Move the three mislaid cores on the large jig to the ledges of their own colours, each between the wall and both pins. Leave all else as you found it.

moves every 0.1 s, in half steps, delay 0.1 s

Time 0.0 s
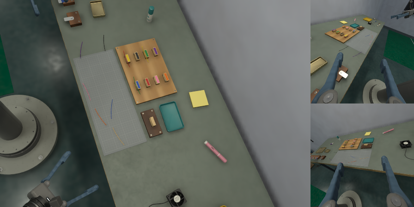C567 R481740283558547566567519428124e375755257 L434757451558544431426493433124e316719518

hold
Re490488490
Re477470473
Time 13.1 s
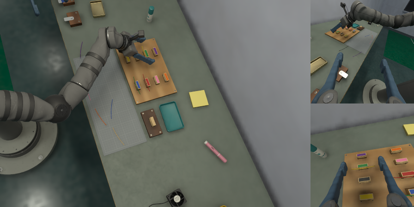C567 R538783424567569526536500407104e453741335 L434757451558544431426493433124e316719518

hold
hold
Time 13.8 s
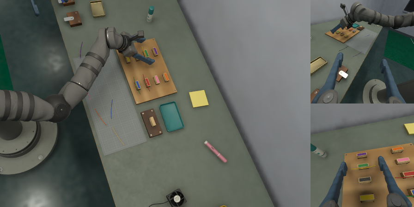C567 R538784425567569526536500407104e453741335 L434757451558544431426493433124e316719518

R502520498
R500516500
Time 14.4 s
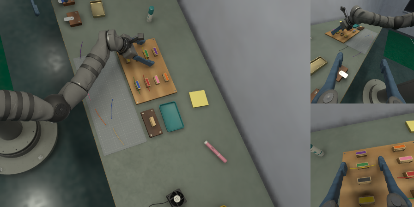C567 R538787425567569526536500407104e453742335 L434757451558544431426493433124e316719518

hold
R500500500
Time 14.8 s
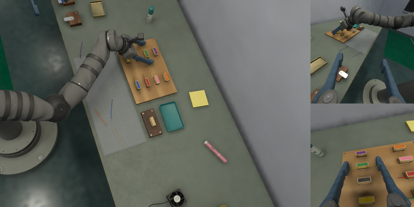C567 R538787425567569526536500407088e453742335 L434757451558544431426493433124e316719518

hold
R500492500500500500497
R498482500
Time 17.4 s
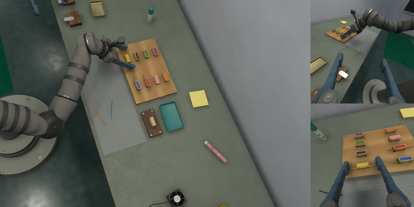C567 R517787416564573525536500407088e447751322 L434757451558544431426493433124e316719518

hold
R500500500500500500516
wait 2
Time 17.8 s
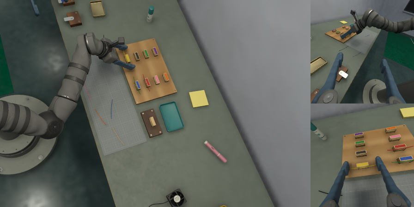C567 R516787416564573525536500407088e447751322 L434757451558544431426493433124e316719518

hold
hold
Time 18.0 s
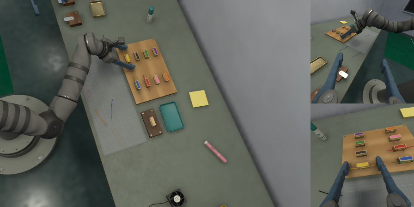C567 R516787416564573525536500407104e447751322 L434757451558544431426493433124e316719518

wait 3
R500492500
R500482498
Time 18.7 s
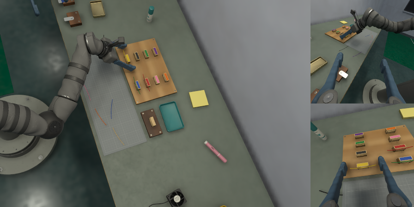C567 R516786416564573525536500407104e447750322 L434757451558544431426493433124e316719518

R521466443
R532480417
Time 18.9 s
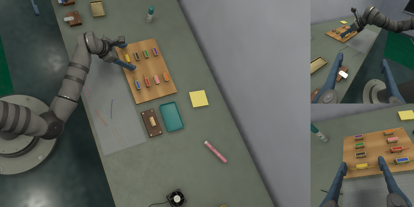C567 R517782414564573525536500407104e448749319 L434757451558544431426493433124e316719518

R540492396
R543498390500500502500
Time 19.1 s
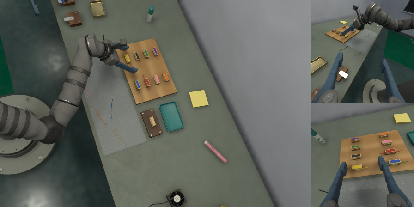C567 R520781406564573525536500407104e449747312 L434757451558544431426493433124e316719518

R539500400
R535500411
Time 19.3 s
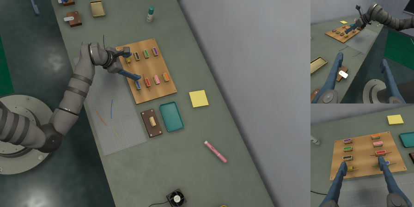C567 R524781397564573525536500407104e449745304 L434757451558544431426493433124e316719518

R528504428
R521508443
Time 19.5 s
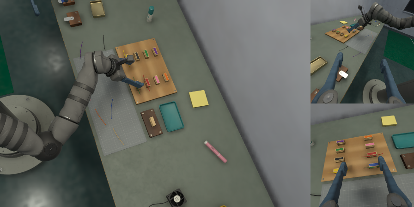C567 R527781390563573525536500407104e449744298 L434757451558544431426493433124e316719518

R513512462
R508514479
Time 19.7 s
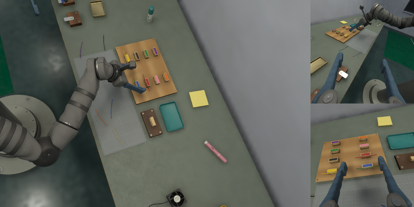C567 R528781385563573525536500407104e448743295 L434757451558544431426493433124e316719518

R503512493
hold
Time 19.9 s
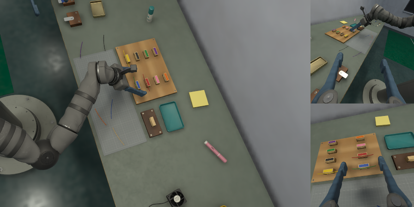C567 R529783384563573525536500407104e448743295 L434757451558544431426493433124e316719518

R500502500
hold
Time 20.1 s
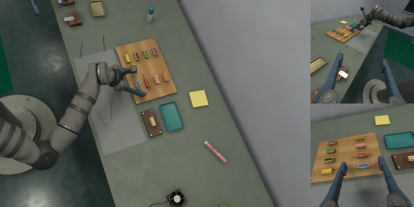C567 R529783384563573525536500407104e448743295 L434757451558544431426493433124e316719518

hold
R500504500
R500510500
R500518500
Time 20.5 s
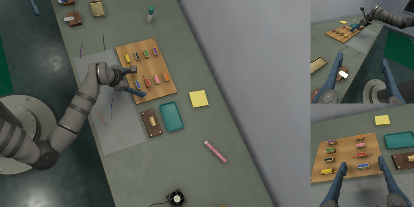C567 R529783384563573525536500407104e448743295 L434757451558544431426493433124e316719518

R500522500
R500522500
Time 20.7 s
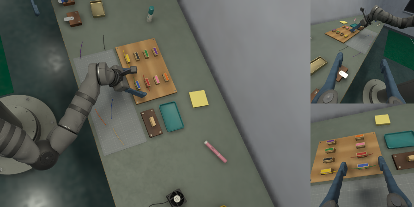C567 R529785384563573525536500407104e447744295 L434757451558544431426493433124e316719518

R500516500
R500510500
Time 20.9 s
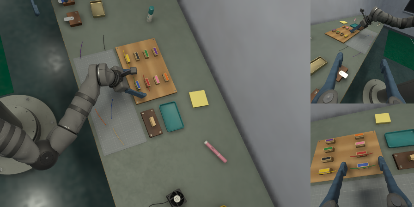C567 R529787384563573525536500407104e447744295 L434757451558544431426493433124e316719518

hold
hold
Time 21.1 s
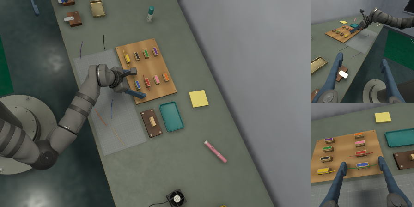C567 R529787384563573525536500407104e447744295 L434757451558544431426493433124e316719518

R500500500500500500482
hold
hold
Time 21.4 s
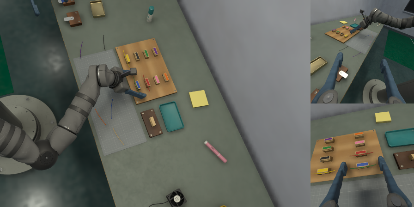C567 R529788384563573525536500407104e447744295 L434757451558544431426493433124e316719518

hold
hold
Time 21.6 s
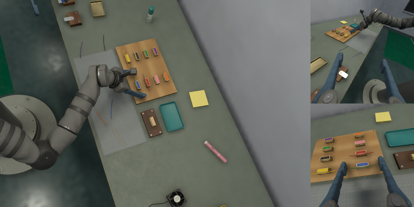C567 R529788384563573525536500407089e447744295 L434757451558544431426493433124e316719518

hold
hold
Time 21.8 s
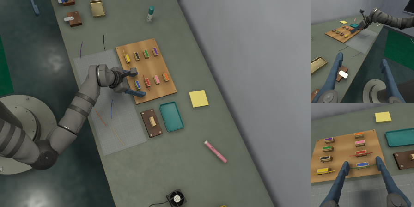C567 R529787384563573525536500407088e447744295 L434757451558544431426493433124e316719518

R500500500500500500497
hold
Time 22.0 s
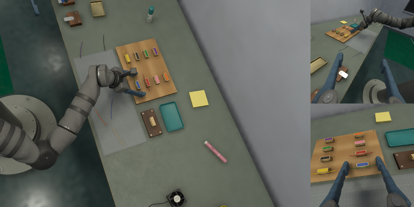C567 R529787384563573525536500407088e447744295 L434757451558544431426493433124e316719518

hold
R500492500
R500484502e499502504
R502468513
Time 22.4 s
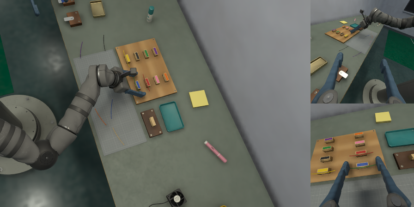C567 R529787384563573525536500407088e447744295 L434757451558544431426493433124e316719518

R505462527500500498500
R514466556
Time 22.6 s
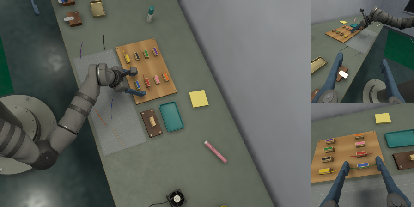C567 R529784385563573525536500407088e448744296 L434757451558544431426493433124e316719518

R519480581501500496500
R523490606501500496500
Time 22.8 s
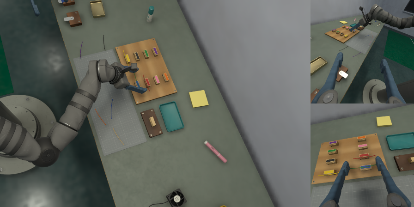C567 R530781389564573525536500407088e449744302 L434757451558544431426493433124e316719518

R525496617501502494500
R522498618
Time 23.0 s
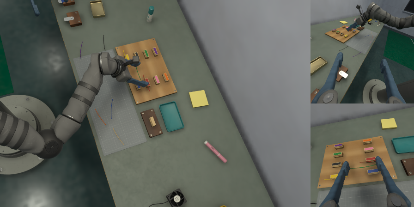C567 R532781398565572525536500407088e451744311 L434757451558544431426493433124e316719518

R521498614501500494500
R521498602
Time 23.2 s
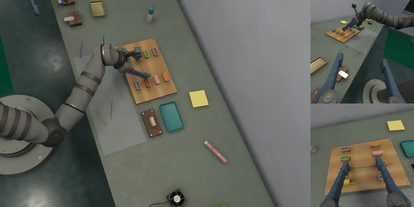C567 R534781408566571525536500407088e452744321 L434757451558544431426493433124e316719518

R518502587503500496500
R514512566503500496500
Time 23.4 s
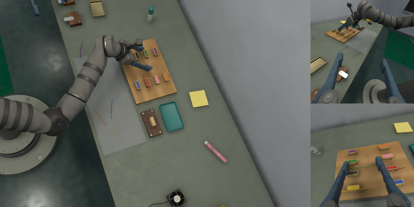C567 R536781416566570525536499407088e453742329 L434757451558544431426493433124e316719518

R509520549
R505522527
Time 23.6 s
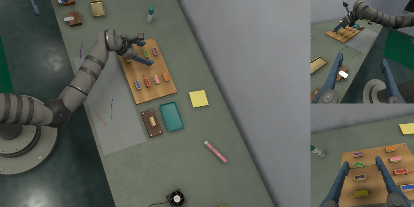C567 R537782422567570525536500407088e453742333 L434757451558544431426493433124e316719518

R504520513
hold
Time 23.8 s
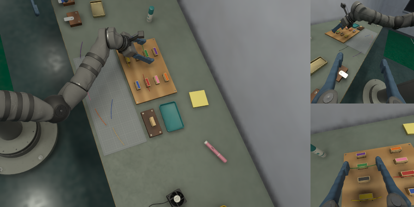C567 R538784424567569526536500407088e452742335 L434757451558544431426493433124e316719518

R500508500
hold
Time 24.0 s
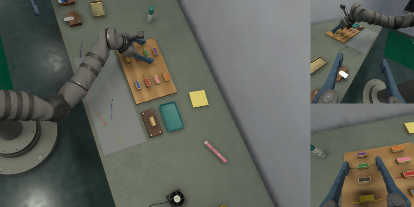C567 R538785424567569526536500407088e452742335 L434757451558544431426493433124e316719518

hold
hold
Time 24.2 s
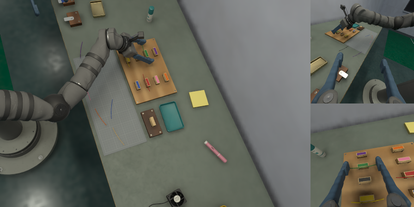C567 R538785425567569526536500407088e452742335 L434757451558544431426493433124e316719518

R500502500
R500506500
R500508500
R500510500
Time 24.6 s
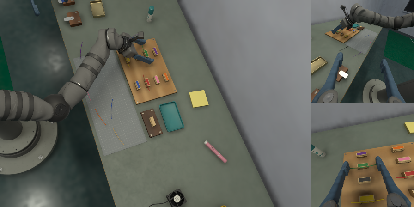C567 R538785424567569526536500407088e452742335 L434757451558544431426493433124e316719518

R500510500
R500512500
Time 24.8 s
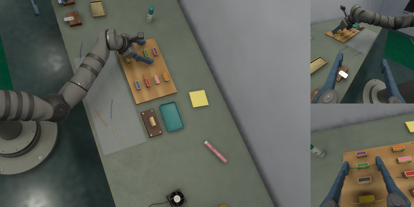C567 R538786424567569526536500407088e452743335 L434757451558544431426493433124e316719518

hold
hold
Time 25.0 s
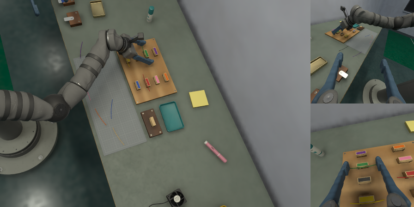C567 R538787424567569526536500407088e452743335 L434757451558544431426493433124e316719518

hold
R500500500500500500516
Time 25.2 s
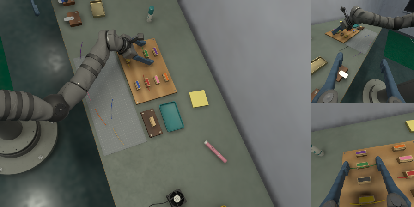C567 R538787425567569526536500407088e452743335 L434757451558544431426493433124e316719518

hold
hold
hold
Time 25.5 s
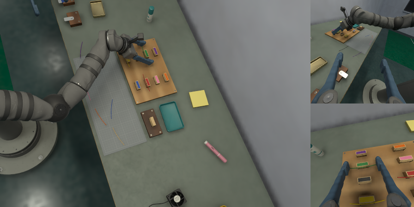C567 R538787425567569526536500407093e452743335 L434757451558544431426493433124e316719518

hold
hold
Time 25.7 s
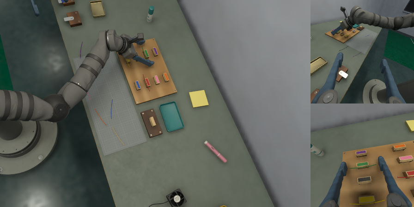C567 R538787424567569526536500407104e452743335 L434757451558544431426493433124e316719518

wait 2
R500488500
R498474500
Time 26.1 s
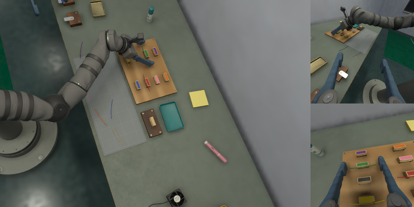C567 R538787425567569526536500407104e452743335 L434757451558544431426493433124e316719518

R487448495
R470430488
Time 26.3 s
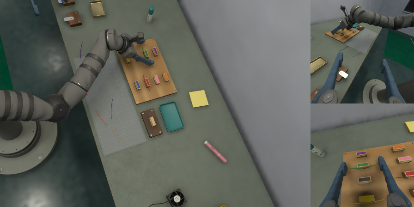C567 R537784424567569526536500407104e452742335 L434757451558544431426493433124e316719518

R441420477
R419420466
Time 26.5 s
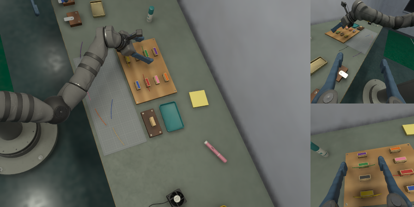C567 R533777423568569526536500407104e453742332 L434757451558544431426493433124e316719518

R405424464
R406430462e483526460
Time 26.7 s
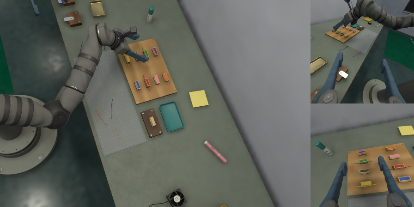C567 R526770420568569526536500407104e452744327 L434757451558544431426493433124e316719518

R417442466
R430454470
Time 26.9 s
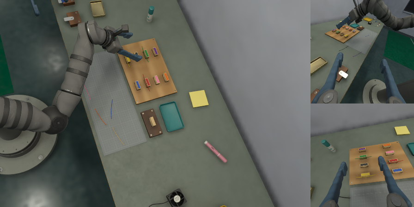C567 R518765417568569527536500407104e450746324 L434757451558544431426493433124e316719518

R449468480
R466476487
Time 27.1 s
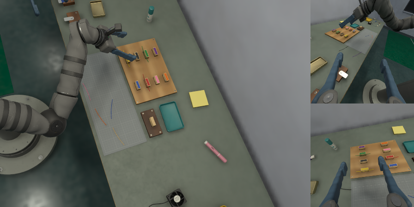C567 R513762415568569527536500407104e450747323 L434757451558544431426493433124e316719518

R481488492
hold
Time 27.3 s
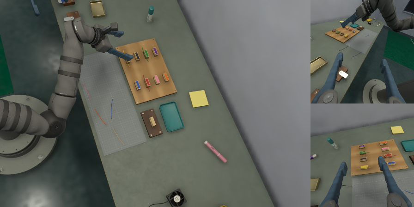C567 R511760414568569526536500407104e449748322 L434757451558544431426493433124e316719518

hold
hold
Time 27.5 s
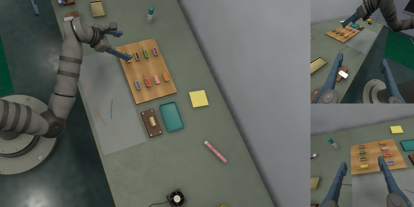C567 R511760414567569526536500407104e449748322 L434757451558544431426493433124e316719518

hold
hold
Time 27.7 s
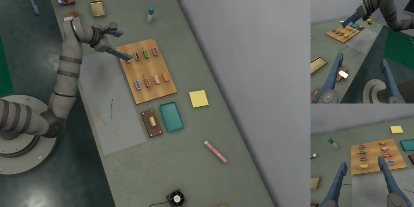C567 R511760414567569526536500407104e449748322 L434757451558544431426493433124e316719518

hold
hold
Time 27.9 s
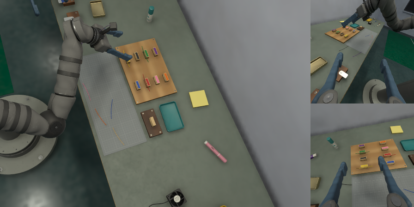C567 R511760414567569526536500407104e449748322 L434757451558544431426493433124e316719518

hold
hold
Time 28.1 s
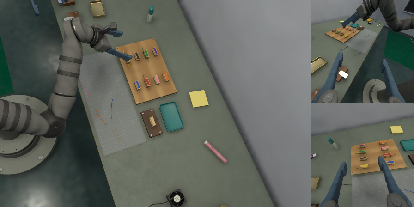C567 R511760414567569526536500407104e449748322 L434757451558544431426493433124e316719518

done
